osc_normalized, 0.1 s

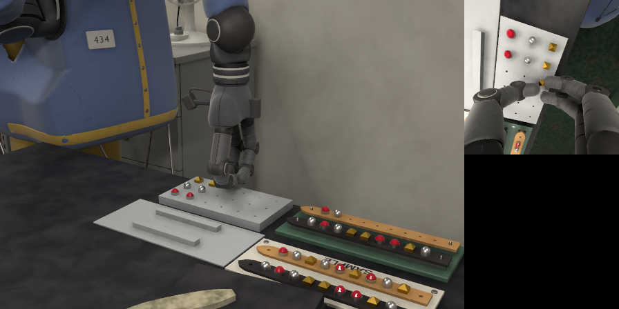R 666 -141 27, 1 0 -100, -40 92 -1, 3, tips 0 -14 158, 15 13 161, -15 9 159. Base. Camera 1312 -801 396, -66 68 -32, 72 70 0

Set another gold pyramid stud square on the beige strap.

[0.018, 0.001, 0.037, 0.000, 0.000, 0.000, 1.00, 0.000, 0.000, 0.000, 0.000, 0.000, 0.000, 0.000, 0.000, 0.000, 0.000, 0.000, 0.000]
